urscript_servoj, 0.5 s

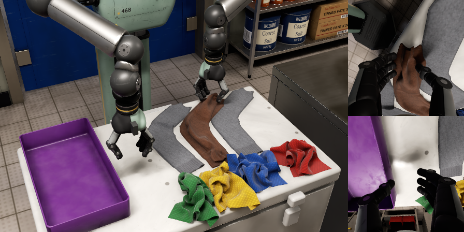R joints 113 25 -128 75 -69 27 48, 636 -242 960, -1 0 -100, 1 100 0, 49, tips 0 -35 145, 23 33 147, 0 32 147, -23 33 146. L joints 110 34 -122 128 -65 1 31, 398 158 882, -1 1 -100, 86 52 0, 42, tips 0 30 145, 23 -28 147, 0 -30 146, -23 -28 147. Torso joints 715. Base. Camera 1524 -527 1780, -72 34 -60, 43 90 0
servoj([1.9753, 0.4391, -2.2276, 1.3029, -1.2094, 0.4784, 0.8381]) # right
rq_move(155) # right
set_thumb([0.000, -0.035, 0.145]) # right
set_index([0.023, 0.033, 0.147]) # right
set_middle([0.000, 0.032, 0.147]) # right
set_ring([-0.023, 0.033, 0.146]) # right
servoj([1.9138, 0.5940, -2.1263, 2.2397, -1.1269, 0.0108, 0.5419]) # left
rq_move(169) # left
set_thumb([0.000, 0.030, 0.145]) # left
set_index([0.023, -0.028, 0.147]) # left
set_middle([0.000, -0.030, 0.146]) # left
set_ring([-0.023, -0.028, 0.147]) # left
set_torso([0.715])
set_base([0.000, 0.000, 0.0000])

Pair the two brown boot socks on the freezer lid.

servoj([1.9750, 0.4379, -2.2277, 1.3010, -1.2095, 0.4792, 0.8376]) # right
rq_move(154) # right
set_index([0.023, 0.032, 0.146]) # right
set_middle([0.000, 0.033, 0.147]) # right
servoj([1.8975, 0.5904, -2.1328, 2.2288, -1.1199, -0.0052, 0.5336]) # left
rq_move(175) # left
set_index([0.023, -0.027, 0.146]) # left
set_middle([0.000, -0.028, 0.146]) # left
set_ring([-0.023, -0.027, 0.146]) # left
